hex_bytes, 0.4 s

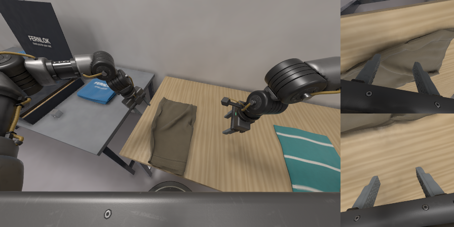R 261 444 284, -10 96 25, 29 -21 93, 71. L -147 486 415, 34 94 7, 58 -26 77, 62. Base. Head 0 52. Camera 1417, 0 79 62, 100 0 0

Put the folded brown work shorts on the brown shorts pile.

8008008008008008005BA8859177C681B86E4BE5C1800800800800800
